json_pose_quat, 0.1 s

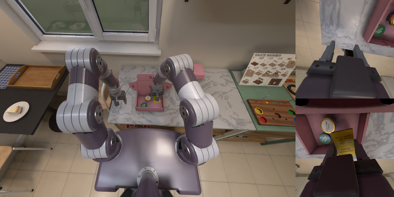R 450 -52 124, 3 0 -100, 17 -99 0, 57. L 384 217 156, -1 0 -100, 1 -100 0, 60. Base. Camera 10 3 861, 50 1 -86, 3 -100 0
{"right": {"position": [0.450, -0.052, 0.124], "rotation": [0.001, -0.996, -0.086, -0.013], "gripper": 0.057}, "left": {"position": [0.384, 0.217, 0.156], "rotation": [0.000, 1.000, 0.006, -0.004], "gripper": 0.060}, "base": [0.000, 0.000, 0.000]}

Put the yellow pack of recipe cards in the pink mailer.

{"right": {"position": [0.450, -0.054, 0.113], "gripper": 0.052}}
